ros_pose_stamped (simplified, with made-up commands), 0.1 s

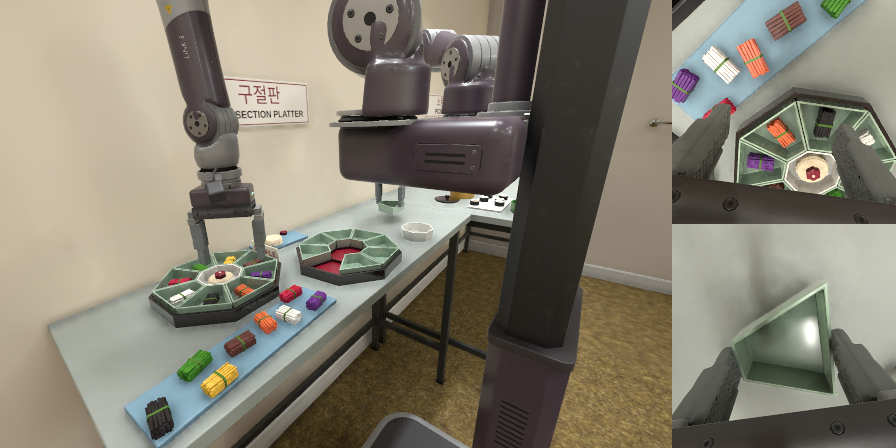R 384 -419 70, 0 -1 -100, -100 -6 0, 80. L 301 292 150, 0 0 -100, 72 70 0, 91. Base. Camera -167 553 372, 61 -72 -33, -77 -63 -4
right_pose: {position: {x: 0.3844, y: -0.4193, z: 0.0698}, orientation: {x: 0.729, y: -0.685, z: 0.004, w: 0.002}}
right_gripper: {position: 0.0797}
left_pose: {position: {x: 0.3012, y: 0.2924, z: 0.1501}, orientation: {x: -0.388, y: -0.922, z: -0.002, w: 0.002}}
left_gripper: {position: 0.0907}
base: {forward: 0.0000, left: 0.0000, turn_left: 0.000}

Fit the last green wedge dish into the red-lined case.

right_pose: {position: {x: 0.3778, y: -0.3851, z: 0.0887}, orientation: {x: 0.690, y: -0.724, z: 0.004, w: 0.000}}
right_gripper: {position: 0.0738}
left_pose: {position: {x: 0.3011, y: 0.2924, z: 0.1501}, orientation: {x: -0.388, y: -0.922, z: -0.002, w: 0.001}}
base: {forward: 0.0000, left: 0.0002, turn_left: 0.000}
